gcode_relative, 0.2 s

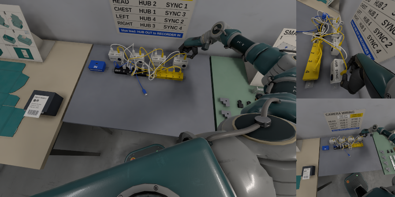R 557 -401 79, -5 8 -100, 82 57 1, 5, tips 17 32 106, 18 61 107, 6 43 70, -10 41 61, -21 41 55. Base. Head -18 65. Camera 110 -25 673, 39 -13 -91, -31 -95 0

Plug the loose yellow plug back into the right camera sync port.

G91 G1 X-0.1 Y0.5 Z2.5 A0.0 B0.0 C0.0 S16.5
M100 (thumb) -0.1 -1.7 -0.2
M100 (index) 0.1 0.8 0.2
M100 (middle) 0.0 -0.5 2.0
